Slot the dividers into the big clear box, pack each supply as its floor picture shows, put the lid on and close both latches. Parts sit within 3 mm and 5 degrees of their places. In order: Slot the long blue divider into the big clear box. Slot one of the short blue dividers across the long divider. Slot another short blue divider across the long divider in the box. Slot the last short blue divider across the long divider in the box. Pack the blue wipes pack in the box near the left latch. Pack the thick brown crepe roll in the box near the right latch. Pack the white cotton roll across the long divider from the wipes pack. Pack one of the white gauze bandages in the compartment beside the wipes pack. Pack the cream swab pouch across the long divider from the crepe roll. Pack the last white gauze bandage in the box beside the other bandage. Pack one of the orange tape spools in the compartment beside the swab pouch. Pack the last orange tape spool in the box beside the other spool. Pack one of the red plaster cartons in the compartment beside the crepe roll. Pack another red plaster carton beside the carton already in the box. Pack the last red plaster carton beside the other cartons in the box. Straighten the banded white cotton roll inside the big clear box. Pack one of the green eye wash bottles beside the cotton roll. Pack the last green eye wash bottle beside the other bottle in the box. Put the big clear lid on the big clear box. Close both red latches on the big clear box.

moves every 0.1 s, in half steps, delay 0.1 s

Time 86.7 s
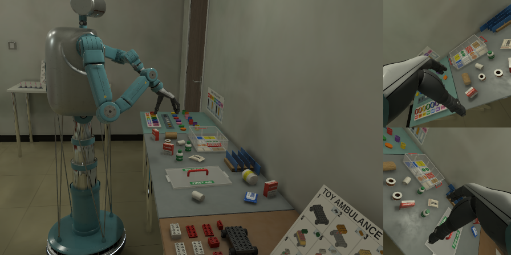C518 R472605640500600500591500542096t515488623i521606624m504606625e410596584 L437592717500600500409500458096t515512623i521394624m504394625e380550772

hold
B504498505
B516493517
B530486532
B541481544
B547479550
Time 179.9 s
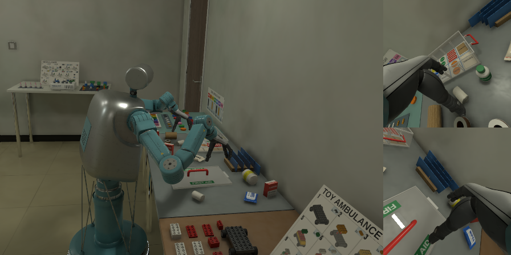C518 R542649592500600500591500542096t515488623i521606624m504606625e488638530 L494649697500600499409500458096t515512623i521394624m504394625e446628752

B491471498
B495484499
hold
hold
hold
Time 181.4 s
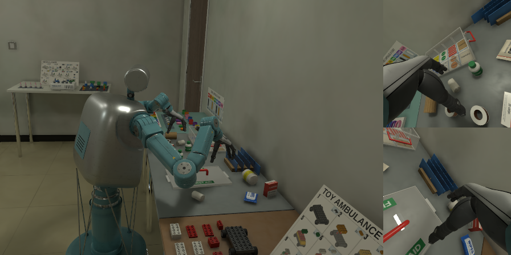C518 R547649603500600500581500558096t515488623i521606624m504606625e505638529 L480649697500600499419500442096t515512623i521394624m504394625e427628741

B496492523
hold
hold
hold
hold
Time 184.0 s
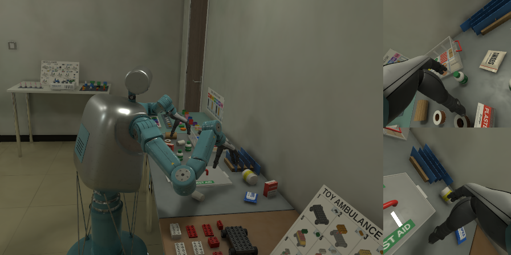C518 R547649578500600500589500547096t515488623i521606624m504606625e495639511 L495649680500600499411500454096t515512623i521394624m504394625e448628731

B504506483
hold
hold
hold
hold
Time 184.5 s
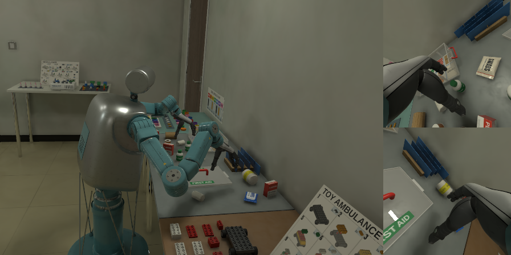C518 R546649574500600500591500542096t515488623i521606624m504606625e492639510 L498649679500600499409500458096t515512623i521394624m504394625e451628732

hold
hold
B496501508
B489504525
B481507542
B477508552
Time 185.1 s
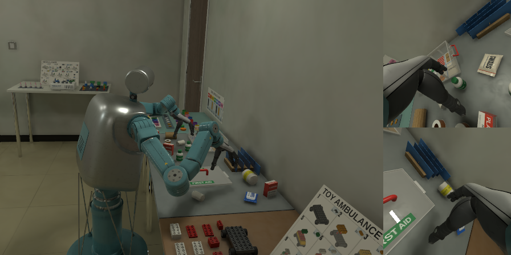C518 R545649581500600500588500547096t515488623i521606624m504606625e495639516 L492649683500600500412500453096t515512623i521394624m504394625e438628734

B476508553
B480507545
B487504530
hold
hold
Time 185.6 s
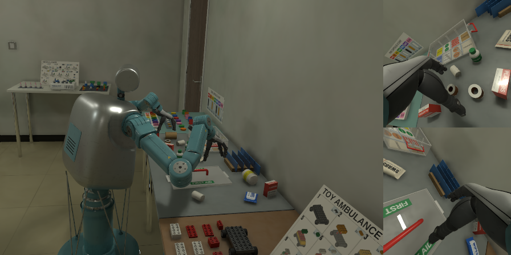C518 R536649603501600499580500560096t515488623i521606624m504606625e497638529 L468649695501600499420500440096t515512623i521394624m504394625e411628737

hold
hold
hold
hold
hold
B500494500
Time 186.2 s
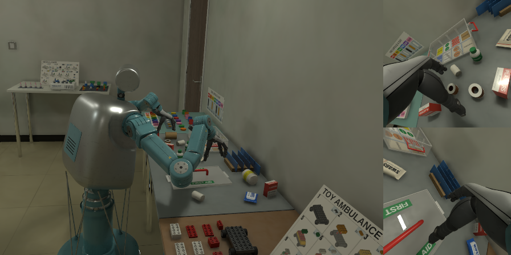C518 R537649602500600500580500560096t515488623i521606624m504606625e497639528 L469649695500600499420500440096t515512623i521394624m504394625e412628737

B499480500
B497465501
B497455501
B497452501
B497458501
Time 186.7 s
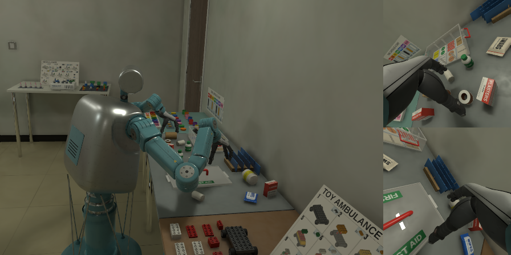C518 R547649587500600500580500560096t515488623i521606624m504606625e508638513 L479649679500600499420500440096t515512623i521394624m504394625e422628721

B498470501
B499487500
hold
hold
hold
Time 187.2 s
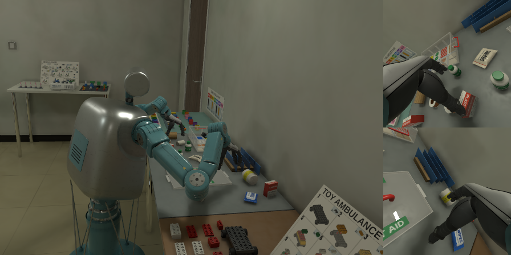C518 R551649580500600500580500560096t515488623i521606624m504606625e512639506 L483649673500600499420500440096t515512623i521394624m504394625e426628715

hold
hold
hold
B501501496
B505506483
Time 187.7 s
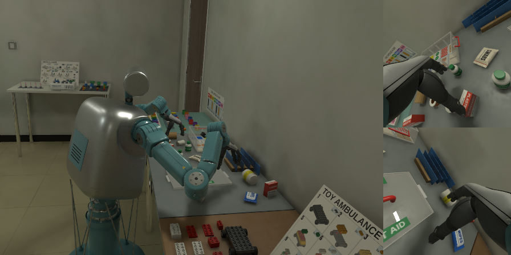C518 R551649580500600500580500560096t515488623i521606624m504606625e512639506 L483649673500600499420500440096t515512623i521394624m504394625e427628715

B509512465
B513516450
B515518445
B514516451
B509512465
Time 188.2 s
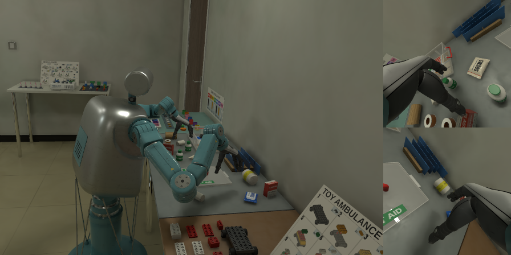C518 R549649564500600500590500544096t515488623i521606624m504606625e498639499 L499649668500600499410500456096t515512623i521394624m504394625e449628719

B504505484
hold
hold
hold
hold
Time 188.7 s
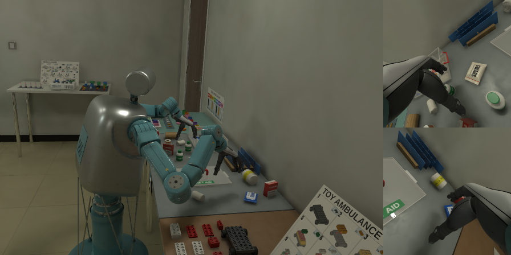C518 R548649562500600500590500543096t515488623i521606624m504606625e495639498 L500649667500600499410500457096t515512623i521394624m504394625e453628720

hold
hold
B500499493
B500496479
B501493463
B501490450
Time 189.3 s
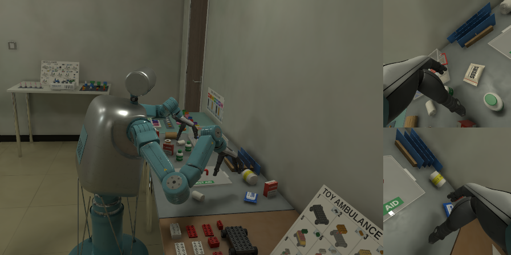C518 R547649552500600500593500537096t515488623i521606624m504606625e490639491 L505649660500600499407500463096t515512623i521394624m504394625e461628715

B501489440
B501488433
B501487431
B501487434
B501488440
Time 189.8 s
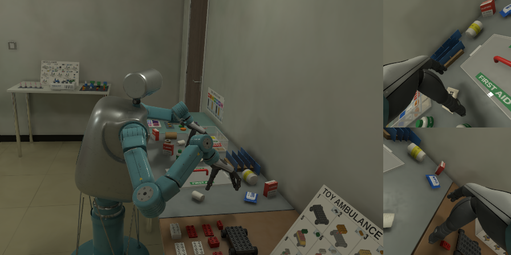C518 R534649512500600500599500513096t515488623i521606624m504606625e464639467 L520649626500600500401500487096t515512623i521394624m504394625e491628691

B501491450
B501493462
B500496477
hold
hold
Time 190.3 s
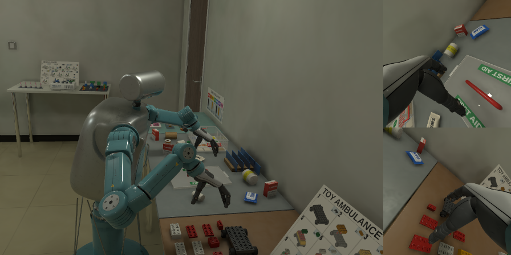C518 R524649493500600500600500501096t515488623i521606624m504606625e449639458 L524649608500600500400500499096t515512623i521394624m504394625e504628676

hold
hold
hold
hold
hold
B498506501
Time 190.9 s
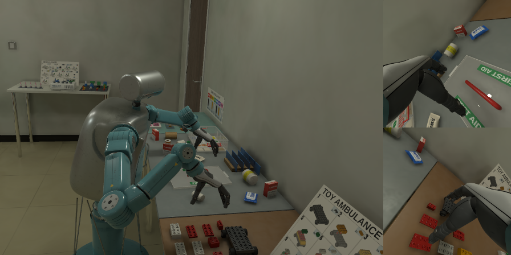C518 R524649494500600500600500501096t515488623i521606624m504606625e449639458 L524649609500600499400500499096t515512623i521394624m504394625e503628677

B495518501
B493529502
B492531502
B494522502
hold
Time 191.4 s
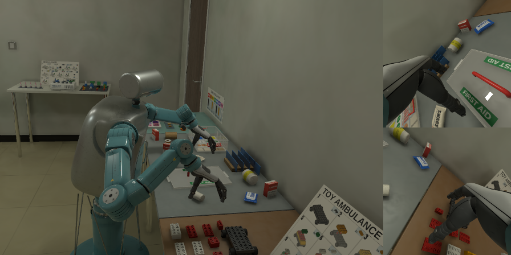C518 R522649507500600499600500502096t515488623i521606624m504606625e447639471 L521649622500600499400500498096t515512623i521394624m504394625e499628690

hold
hold
hold
hold
hold
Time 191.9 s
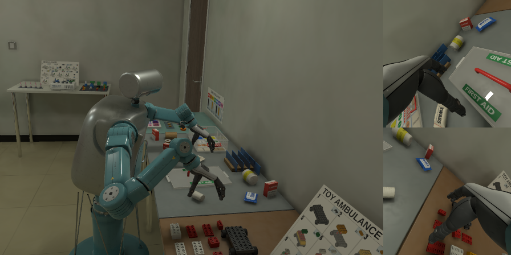C518 R522649507500600500600500502096t515488623i521606624m504606625e447639470 L521649622500600499400500498096t515512623i521394624m504394625e499628690

hold
B499508499
B496521498
B494531498
B495530499
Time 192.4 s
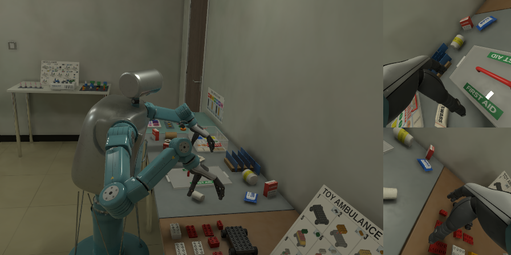C518 R520649514500600500600500501096t515488623i521606624m504606625e445639478 L519649629500600500400500499096t515512623i521394624m504394625e498628697

B497517499
hold
hold
hold
hold
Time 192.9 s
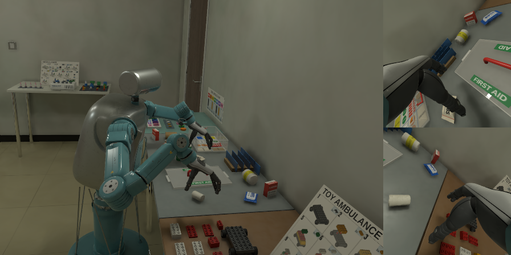C518 R519649518500600500600500501096t515488623i521606624m504606625e444639482 L518649633500600499400500499096t515512623i521394624m504394625e498628701

hold
hold
hold
hold
B498506501
B495518502
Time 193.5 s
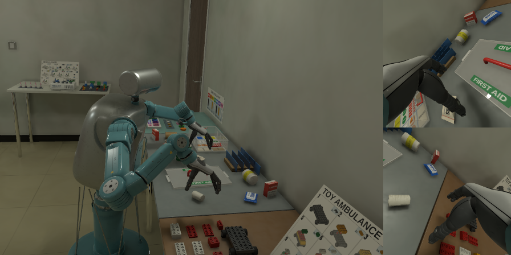C518 R519649518500600500600500501096t515488623i521606624m504606625e443639483 L519649633500600500400500499096t515512623i521394624m504394625e497628702

B493529503
B492530503
B494520502
hold
hold
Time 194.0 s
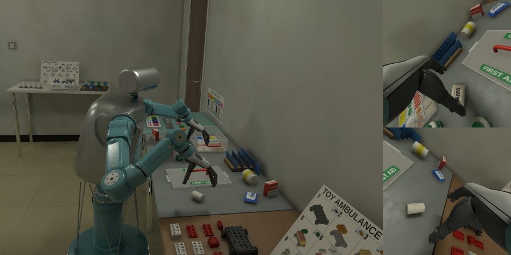C518 R516649532500600499600500502096t515488623i521606624m504606625e441639495 L515649647500600499400500498096t515512623i521394624m504394625e493628714

hold
hold
hold
hold
hold
B500508505
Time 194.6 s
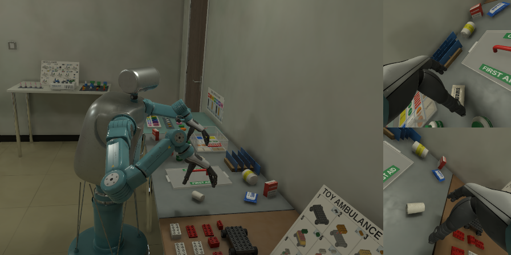C518 R516649531500600500600500502096t515488623i521606624m504606625e441639494 L515649646500600499400500498096t515512623i521394624m504394625e493628713

B499521512
B498535520
B498546527
B498554532
B497558535
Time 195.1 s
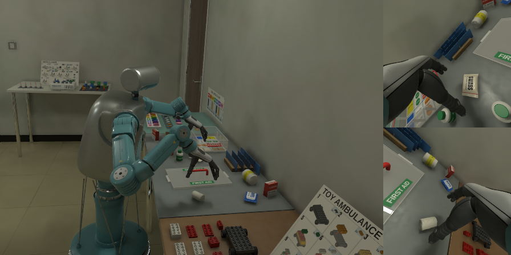C518 R522649561500600500599500510096t515488623i521606624m504606625e450639518 L511649675500600500401500490096t515512623i521394624m504394625e484628741

B496559535
B497555532
B498547528
B498537522
B499524515
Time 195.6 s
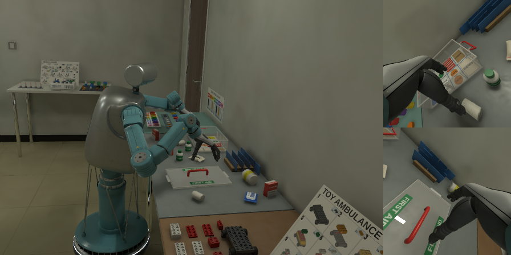C518 R525649602500600499598500521096t515488623i521606624m504606625e459638553 L502649714500600499402500479096t515512623i521394624m504394625e467628778

B500510506
hold
hold
hold
hold
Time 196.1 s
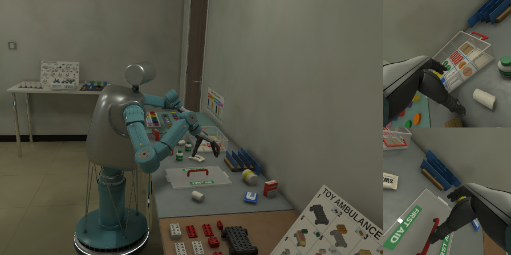C518 R525649607500600500597500523096t515488623i521606624m504606625e460639556 L500649720500600499403500477096t515512623i521394624m504394625e465628781

hold
hold
B498498504
B491493517
B481485535
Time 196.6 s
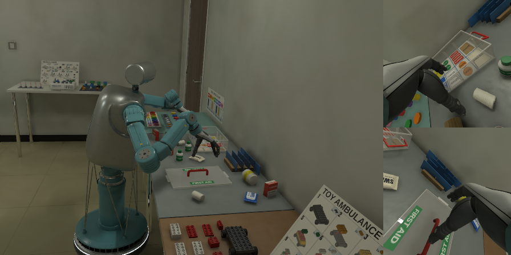C518 R526649609500600500597500525096t515488623i521606624m504606625e461639556 L498649721500600499403500475096t515512623i521394624m504394625e461628781

B473479549
B470477554
B473479550
B481484537
B491493518
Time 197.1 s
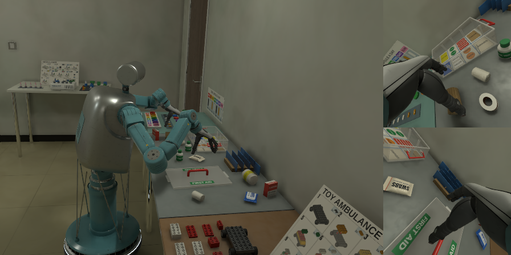C518 R524649619500600500591500542096t515488623i521606624m504606625e470638556 L477648724500600499409500458096t515512623i521394624m504394625e430628778

hold
hold
hold
hold
hold
